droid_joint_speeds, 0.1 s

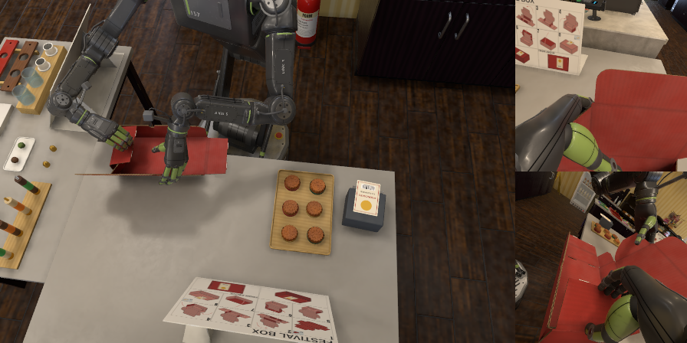R joints 42 30 -28 67 90 -90 -77, 503 -185 877, -5 22 -97, -2 97 22, 57, tips 15 11 124, 21 83 126, 4 83 125, -12 84 122, -28 86 109. L joints 50 22 -55 100 22 -85 114, 570 36 961, 28 -57 -78, -73 -65 21, 94, tips 15 7 124, 21 -102 125, 4 -101 125, -12 -102 122, -27 -99 105. Torso joints 458. Base. Camera 916 570 2011, -38 -21 -90, -40 91 -4

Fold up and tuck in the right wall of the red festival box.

[0.00, 0.00, 0.00, 0.00, 0.00, 0.00, 0.00, 0.41, 0.000, 0.000, 0.000, 0.000, 0.000, 0.000, 0.000, 0.000, 0.000, 0.000, 0.000, 0.000, 0.000, 0.000, 0.000, 0.00, 0.00, 0.00, 0.00, 0.00, 0.00, 0.00, 0.03, 0.000, 0.000, 0.000, 0.000, 0.000, 0.000, 0.000, 0.000, 0.000, 0.000, 0.000, 0.000, 0.000, 0.000, 0.000, 0.000, 0.000, 0.000, 0.00]
